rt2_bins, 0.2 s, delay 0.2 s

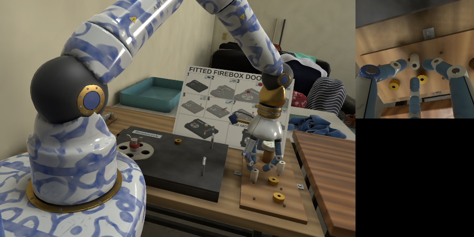R 404 -337 58, 0 0 -100, 73 -68 0, 31, tips 0 -24 147, 20 12 147, -21 12 147. Camera -272 -256 414, 91 22 -35, 27 -96 9

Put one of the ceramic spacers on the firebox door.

0 128 128 121 128 128 128 198 128 128 128 128 128 128 128 128 128
